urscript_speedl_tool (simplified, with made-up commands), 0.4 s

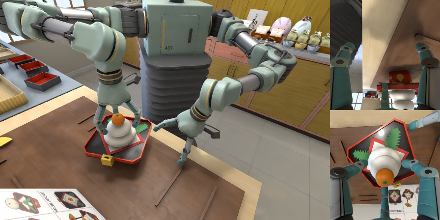R -130 362 379, 0 100 0, 38 0 -93, 87, tips 0 -52 146, 44 25 146, -45 26 147. L 63 457 391, -35 93 12, 17 18 -97, 142, tips 0 82 147, 71 -41 147, -71 -41 147. Base. Camera 515, 3 63 78, 100 -5 0

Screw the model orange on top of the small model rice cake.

right: speedl(in_tool([0.000, -0.001, 0.030, 0.00, 0.00, 0.00]), a=5)
right: rq_move(99)
right: set_thumb([0.000, 0.000, 0.000])
right: set_index([0.000, 0.000, 0.000])
right: set_middle([0.000, 0.000, 0.000])
left: speedl(in_tool([0.000, 0.000, 0.000, 0.00, 0.00, 0.00]), a=5)
left: rq_move(0)
left: set_thumb([0.000, 0.000, 0.000])
left: set_index([0.000, 0.000, 0.000])
left: set_middle([0.000, 0.000, 0.000])
set_base([0.000, 0.000, 0.000])
